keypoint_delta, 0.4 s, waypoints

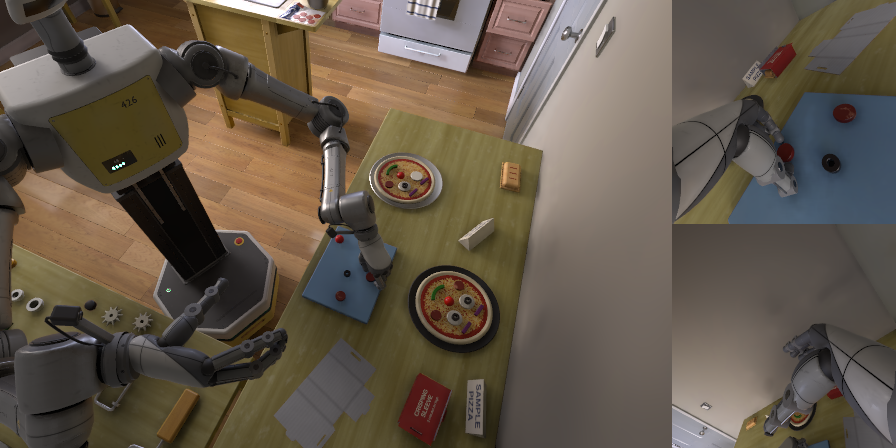R -121 486 172, 66 17 73, 74 -2 -67, 104, tips 9 -10 133, 25 112 135, 7 113 135, -11 113 131. L 105 962 440, 1 100 -2, -53 2 85, 21, tips 15 -24 122, 17 -77 124, 7 -47 80, -11 -44 71. Camera 1831, 0 84 54, 100 0 0

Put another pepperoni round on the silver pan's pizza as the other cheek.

R500500500500500499500500499 L500502501505499493497500506t501495500i501505500m500500500r500500500
